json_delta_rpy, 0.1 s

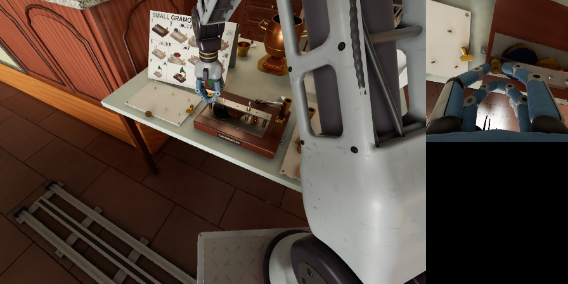R 869 175 110, -1 0 -100, -27 -96 1, 18, tips 18 -18 146, 18 16 146, -18 5 145, -18 -5 145. Base. Head -3 53. Camera 310 187 554, 61 -3 -79, -4 -100 0

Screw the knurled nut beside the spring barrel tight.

{"arm": {"position": {"x": 0.0, "y": 1.1, "z": 0.8}, "rotation": {"roll": 0.0, "pitch": 0.0, "yaw": -3.8}, "grip": 0.03}}
